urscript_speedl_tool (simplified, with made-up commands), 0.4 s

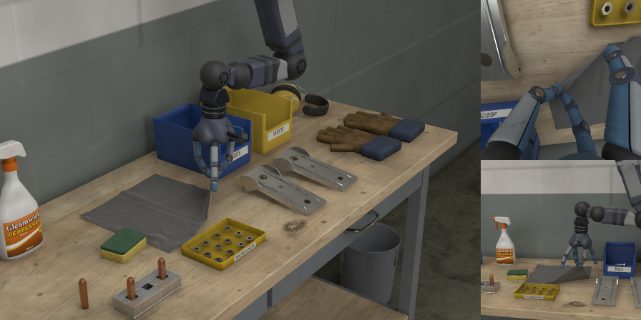R -74 861 1760, -3 100 -5, -100 -4 -5, 0, tips 0 -7 148, 90 0 145, 0 8 148, -91 0 145. Base. Camera 1848, 0 43 90, 100 1 0

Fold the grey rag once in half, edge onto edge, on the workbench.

speedl(in_tool([-0.060, 0.175, -0.091, -0.25, 0.13, 1.16]), a=5)
rq_move(254)
set_thumb([0.000, 0.000, 0.000])
set_index([0.000, 0.000, 0.000])
set_middle([0.000, 0.000, 0.000])
set_ring([0.000, 0.000, 0.000])
set_base([0.000, 0.000, 0.000])
